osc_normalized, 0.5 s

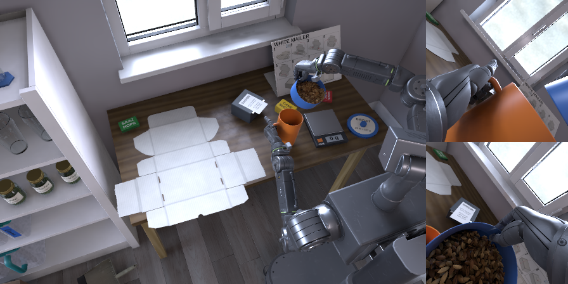R 668 -78 256, 9 6 -99, 91 39 11, 0, tips 14 33 105, 17 44 106, 4 42 105, -10 38 101, -24 40 92. L 593 35 132, 68 -72 13, -72 -69 -7, 0, tips 45 -84 65, 19 -38 47, 4 -37 44, -10 -35 39, -24 -36 47. Base. Camera -175 559 1261, 55 -16 -82, -33 -94 -3

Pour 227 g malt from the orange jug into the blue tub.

[-0.104, -0.365, -0.191, -0.068, 0.183, -0.029, 1.00, 0.000, 0.000, 0.000, 0.000, 0.000, 0.000, 0.000, 0.000, 0.000, 0.000, 0.000, 0.000, 0.000, 0.000, 0.000, 0.000, -0.002, 0.000, 0.000, 0.000, 0.000, 1.00, 0.000, 0.000, 0.000, 0.000, 0.000, 0.000, 0.000, 0.000, 0.000, 0.000, 0.000, 0.000, 0.000, 0.000, 0.000, 0.000, 0.000, 0.000]
